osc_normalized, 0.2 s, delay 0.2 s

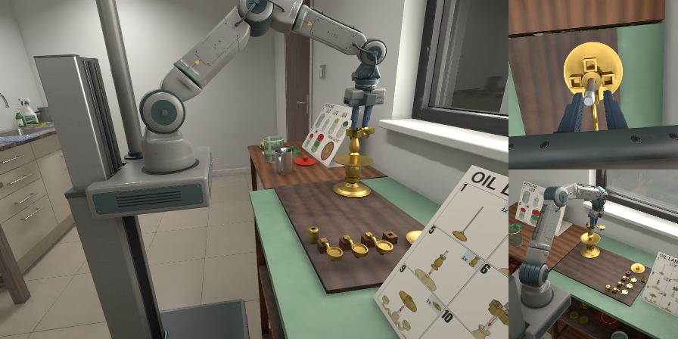R 672 50 258, 0 18 -98, 100 -1 0, 26. Base. Camera 223 -772 422, 10 94 -32, 99 -13 -6

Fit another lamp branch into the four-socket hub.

[-0.136, -0.114, 0.066, 0.000, 0.000, 0.000, 0.52, 0.000, 0.000, 0.000]
